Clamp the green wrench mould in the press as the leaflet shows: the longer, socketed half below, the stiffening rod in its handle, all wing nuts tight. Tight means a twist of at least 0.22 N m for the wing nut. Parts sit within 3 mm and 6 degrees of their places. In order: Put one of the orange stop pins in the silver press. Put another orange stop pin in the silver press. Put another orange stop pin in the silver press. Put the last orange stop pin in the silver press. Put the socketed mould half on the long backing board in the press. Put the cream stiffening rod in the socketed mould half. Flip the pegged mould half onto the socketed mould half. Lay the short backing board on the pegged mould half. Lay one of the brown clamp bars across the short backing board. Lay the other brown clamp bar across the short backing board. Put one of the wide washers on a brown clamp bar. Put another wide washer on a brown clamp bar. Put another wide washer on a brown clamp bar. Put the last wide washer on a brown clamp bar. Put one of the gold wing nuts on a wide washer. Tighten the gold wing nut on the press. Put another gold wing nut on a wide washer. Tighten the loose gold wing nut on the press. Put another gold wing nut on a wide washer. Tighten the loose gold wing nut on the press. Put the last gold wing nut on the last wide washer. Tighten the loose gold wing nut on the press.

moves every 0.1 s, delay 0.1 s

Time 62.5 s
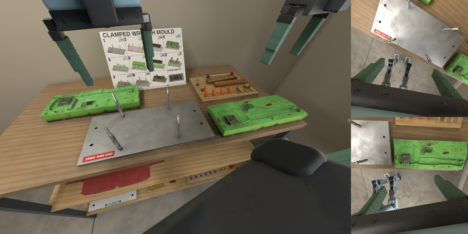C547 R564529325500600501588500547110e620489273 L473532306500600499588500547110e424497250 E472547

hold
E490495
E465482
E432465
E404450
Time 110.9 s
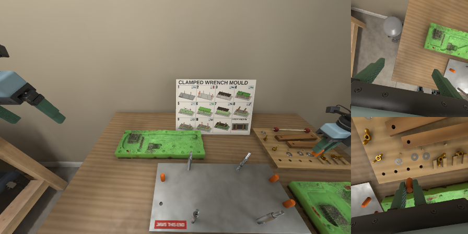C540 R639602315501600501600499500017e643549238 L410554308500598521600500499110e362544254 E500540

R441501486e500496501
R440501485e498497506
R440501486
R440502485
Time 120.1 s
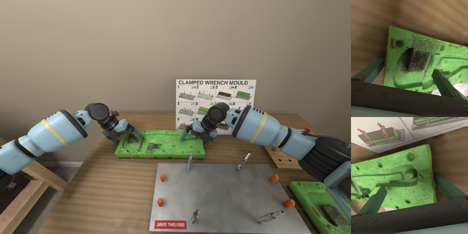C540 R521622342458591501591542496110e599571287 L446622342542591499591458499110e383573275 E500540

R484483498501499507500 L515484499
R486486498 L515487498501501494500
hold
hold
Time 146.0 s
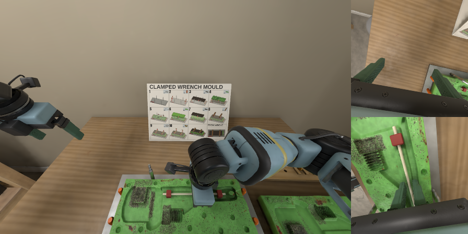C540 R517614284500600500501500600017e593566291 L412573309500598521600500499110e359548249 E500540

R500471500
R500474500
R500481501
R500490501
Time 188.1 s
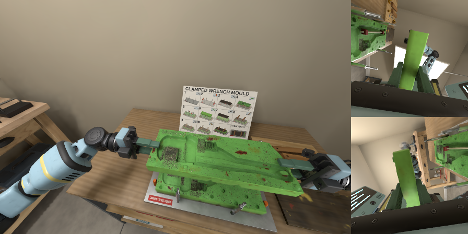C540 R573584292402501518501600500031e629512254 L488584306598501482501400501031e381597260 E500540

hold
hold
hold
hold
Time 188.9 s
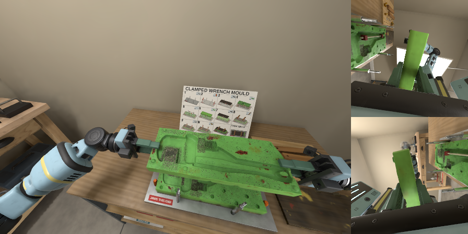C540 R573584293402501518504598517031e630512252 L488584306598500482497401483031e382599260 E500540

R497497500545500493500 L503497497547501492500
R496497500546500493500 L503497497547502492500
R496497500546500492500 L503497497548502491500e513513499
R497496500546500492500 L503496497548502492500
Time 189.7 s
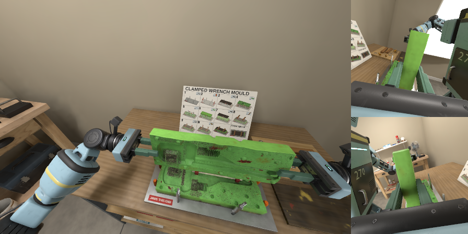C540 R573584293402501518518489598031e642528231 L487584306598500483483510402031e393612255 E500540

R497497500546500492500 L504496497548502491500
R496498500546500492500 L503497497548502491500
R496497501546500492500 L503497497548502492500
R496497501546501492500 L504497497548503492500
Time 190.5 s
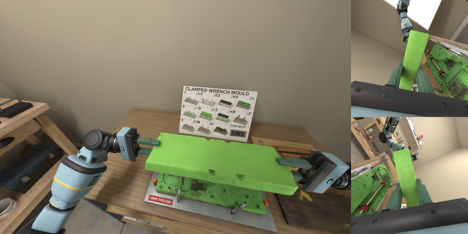C540 R573584292402501518502401514031e645536224 L487584307599499483499599484030e405620252 E500540

R496502502511501499500 L504505497512503499500
R497511503503501500500 L504513498505503501500
R497522504 L504524499
R497530505 L504531500
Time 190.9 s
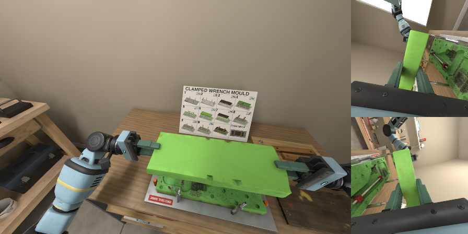C540 R573588293402501518499400500031e645540224 L487589307599498483502600499030e407621251 E500540

R496526504 L504527500
R496516503 L504517499
R496505502 L503507498
hold
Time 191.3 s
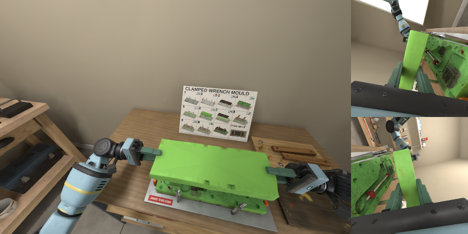C540 R573599294402501519499400500031e646552225 L488599309599498483501600499030e409623248 E500540

hold
R498501501500501501500 L506502498
R499507501501501501500 L507508499503503502500
R498514501 L506515498
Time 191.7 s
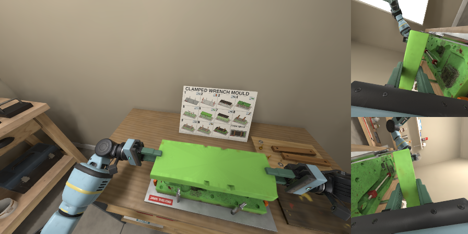C540 R574601294402501519499400500031e646553225 L488601309598499483501600499030e410623248 E500540

R497519501500501501500 L504520497
R496521500 L504523496
R496520500 L504522497
R496517501 L503519497
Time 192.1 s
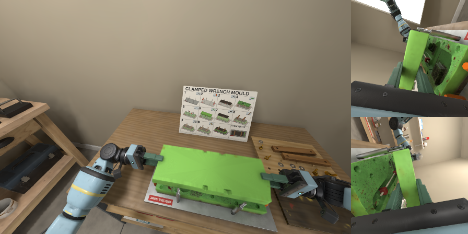C540 R574610294402501519499400499031e645561225 L489610309598499482501600500030e411624246 E500540

R495512501 L503514497
R496505501 L503507496
hold
L504498497
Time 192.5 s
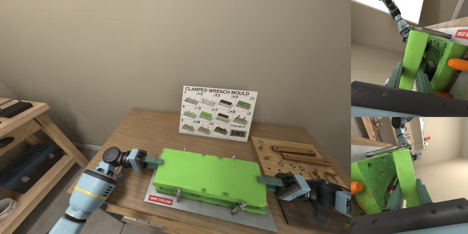C540 R574616294402501519499400499031e644567226 L488616309598499483501600500030e412625245 E500540

hold
hold
R496496502500501501500 L504498498
R497495502500501501515 L505498499502503502500
R497492502499501501500 L505497499
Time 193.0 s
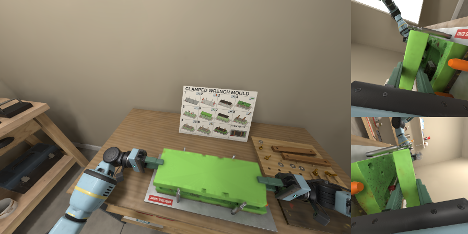C540 R574616294402501519499400499031e644567226 L489616309598499482501600500030e412625245 E500540

R496490501498500500528 L504497498
R496489500498499496500 L502497498
R497491500498500490517 L501496498
R496493501497500483500 L500497499500501501500
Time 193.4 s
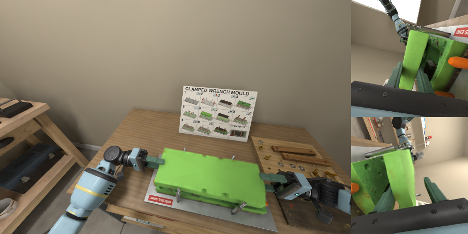C540 R574614295402505519495400501066e644564226 L489616310598501482500600501031e412625246 E500540

R497497501496500477505
R498499501496500479500 L498497500501501501500
R500500500497500483506 L497497500501500501500
R500501500497500485500 L496498500501500502500
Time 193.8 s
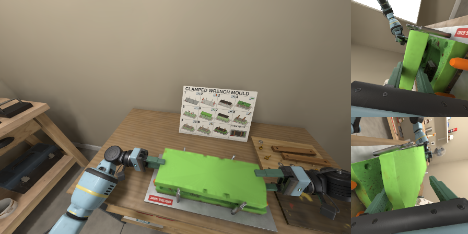C540 R572614295408534518467406507090e646552225 L490616310598501482499600501030e413625246 E500540

R500500500497500486500
R499501500498500487500
R499501501498500488506
R499501500498500489500 L499498500501500502500
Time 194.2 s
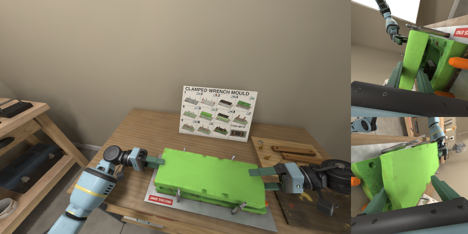C540 R570615295417554517447416510103e646549225 L489617310598503482497600502030e412625246 E500540

R499501500498500489500 L499497500
R498502500497500489500
R498502500498500489505
R498502500498500490500 L500498500500500501500
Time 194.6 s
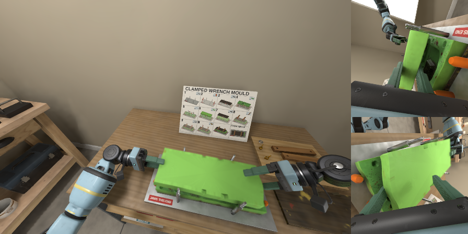C540 R569617296426565515436424513103e646551226 L489616310598504482496600502030e411624247 E500540

R498502500498500490500
R497505500497499487500
R498507500497499485500 L500499499500500500500
R500507500498500486500
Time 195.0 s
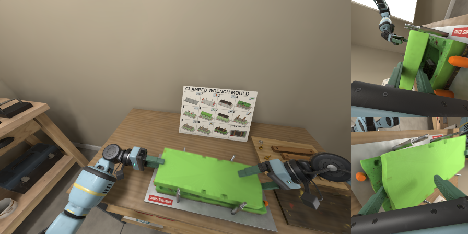C540 R568619296438577512424437515109e645558228 L489616310598507482494600502030e411624247 E500540

R501506500498501488500 L500499500501500501500
R502504499498500490500 L500498500501500501500
R502505498498500493500 L501497500501500500500
R503503499499500496500 L501498499501500501500
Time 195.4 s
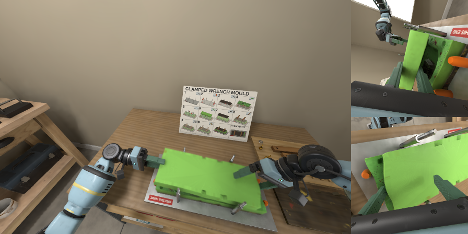C540 R568622296454588509413453517108e643568232 L489617310598510482491600502031e410624248 E500540

R504500499
R504493499 L501499499501500501500
R505487500 L501498499501500501515
R507482504 L501495499
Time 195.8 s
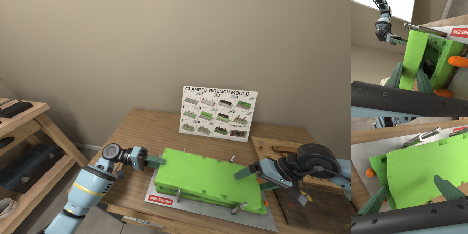C540 R570621296456589509412455517108e643567232 L489616310598510482490599502031e410624248 E500540

R509480510 L502492499500501502532
R510485517 L503490499500501505500
R509491521 L503492499502500509517
R508495519 L504495499503500514500
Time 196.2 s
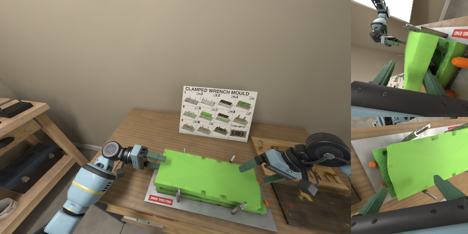C540 R574614300456589509412455517108e643565233 L490614310597514481486599502065e409623249 E500540

R506496515 L504497500504500518512
R503497508 L505499500504500521500
R501499502 L504501500504500521506
L504503500504499521500
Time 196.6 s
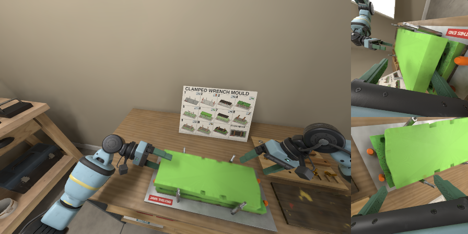C540 R576612307456589509412455517108e641570237 L493614309588543482458590508103e405617258 E500540

L504506500504499521504
L504507500504500521500
L504507500504500520500
L503507500504500519500
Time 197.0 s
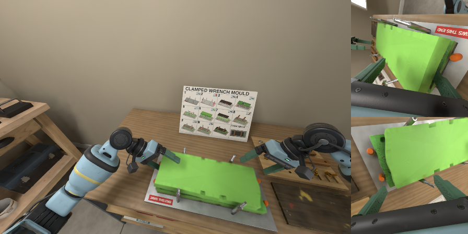C540 R576612307456589509412455517108e642570237 L495617309573566486435575513108e406613265 E500540

L503507500503500517500
L502506500503500515500
L500506499502500513500
L499504499501500510500
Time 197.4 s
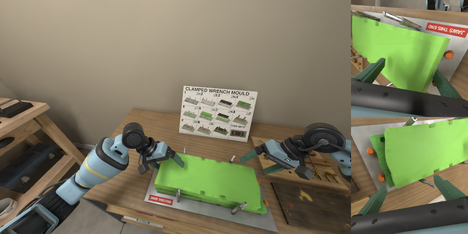C540 R576612307456589509412455517108e642570237 L497622309554583490418555516108e410608273 E500540

L498502500501500507500
L497500500
L496498500
L496493500
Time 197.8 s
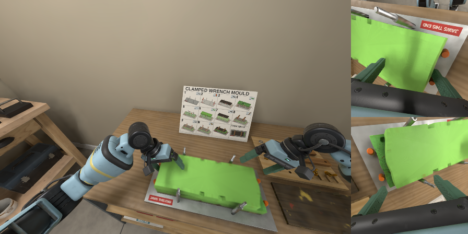C540 R576612307456589509412455517108e642570237 L496624309545589492413546517108e411607275 E500540

L496490501
L496484505
L497480509
L502482518
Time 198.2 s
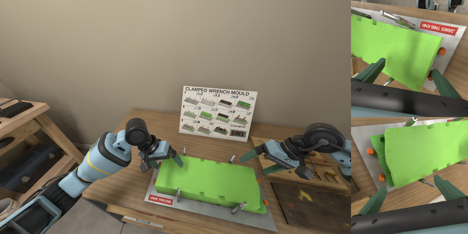C540 R576612307456589509412455517108e642570237 L494619310545589492413546517107e410605277 E500540

L507487525
L508491522
L505495514
L502498507
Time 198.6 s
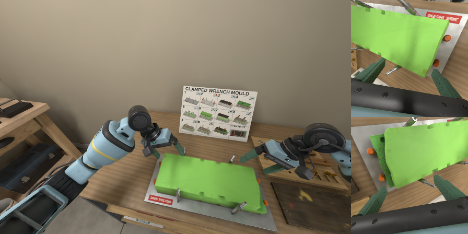C540 R576612307456589509412455517108e642570237 L496613318545589491413546517107e415600284 E500540

hold
hold
hold
R501495500500500500482 L500495500499498500483
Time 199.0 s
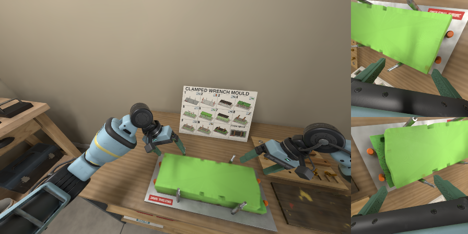C540 R576612307456589509412455517108e642570237 L497612320545589491413546517107e416599285 E500540

R503488499 L502490499498494500500e498491506
R511480496 L506489499494485501500e498490507
R518474493 L508493499490475502500e504497504
R522472491 L511494498488468502500
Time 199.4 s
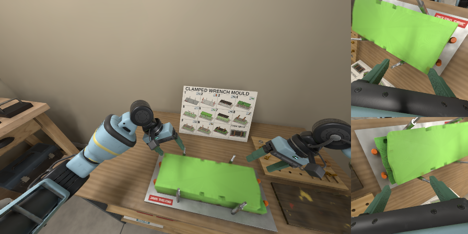C540 R580606305456589509412455517090e643566235 L498609320545589493411545499090e416596286 E500540

R521473491 L512494497487465501500
R516479494 L512493498486464501500e506496504
R510487497 L511494499486464501500e506494506
R505494499 L511494499486464501500e508495505
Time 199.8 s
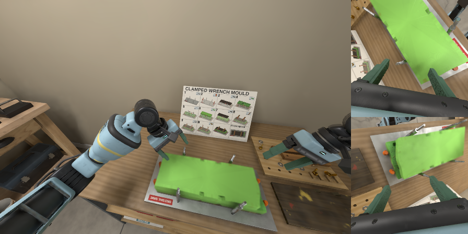C540 R587595302456589509412455517090e645552229 L503606319545589499425537446090e419596288 E500540

L512494498486464500500e508494505
L512492498486463500500e510496504
L512494497486463499500e510496505
L512494498486463499500e509495505
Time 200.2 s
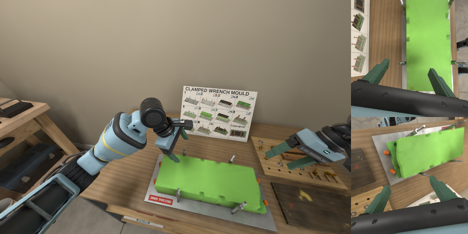C540 R588595302456589509412455517090e646550228 L508603318543590504466520408090e423594290 E500540

L511493498487464498500e511496504
L511493498487464498500e508494505
L511494498487464497500e509494505
L512493498487463497500e508492506
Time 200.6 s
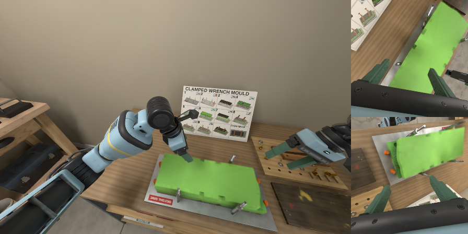C540 R588595302456589509412455517090e646550228 L513600317542590509521500402090e427592292 E500540

L512494498487463496500e511495504
L512493498487464495500e510494504
L511494498488464495500e511495504
L511493498488463495500e510492505
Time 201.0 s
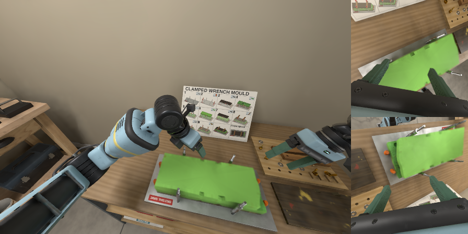C540 R588595302456589509412455517090e646550228 L518598316540590514568481430090e432590294 E500540

L512494497488464494500e510491505
L512493499488464494500e508489505
L511494498488464493500e511493504
L511493498489464493500e511492504
